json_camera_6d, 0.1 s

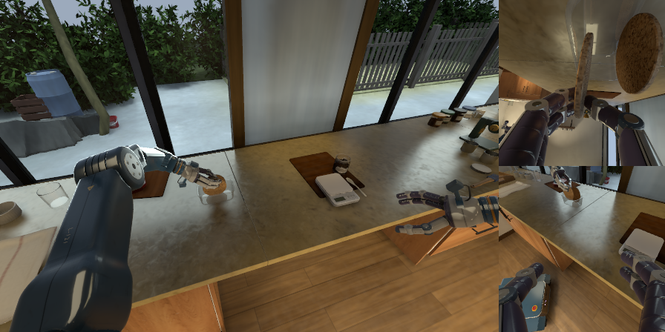R 425 130 571, -69 20 70, 53 -52 67, 105, tips 0 -62 145, 12 60 146, -12 60 146. L -134 63 851, 81 38 45, -19 -55 81, 1, tips 0 10 145, 12 -8 147, -12 -9 146. Camera 682, -1 -80 -60
{"right": {"position": [0.425, 0.130, 0.571], "rotation": [-0.494, -0.832, -0.251, 0.529, -0.517, 0.673], "gripper": 0.105, "thumb": [0.000, -0.062, 0.145], "index": [0.012, 0.060, 0.146], "middle": [-0.012, 0.060, 0.146]}, "left": {"position": [-0.134, 0.063, 0.851], "rotation": [-0.553, 0.744, 0.375, -0.193, -0.552, 0.811], "gripper": 0.001, "thumb": [0.000, 0.010, 0.145], "index": [0.012, -0.008, 0.147], "middle": [-0.012, -0.009, 0.146]}}

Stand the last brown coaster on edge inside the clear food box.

{"right": {"position": [0.424, 0.130, 0.569], "rotation": [-0.494, -0.832, -0.252, 0.528, -0.517, 0.674], "gripper": 0.105, "thumb": [0.000, -0.062, 0.145], "index": [0.012, 0.060, 0.146], "middle": [-0.012, 0.060, 0.146]}, "left": {"position": [-0.131, 0.084, 0.861], "rotation": [-0.549, 0.747, 0.375, -0.194, -0.550, 0.812], "gripper": 0.000, "thumb": [0.000, 0.000, 0.142], "index": [0.012, 0.001, 0.144], "middle": [-0.012, -0.003, 0.144]}}
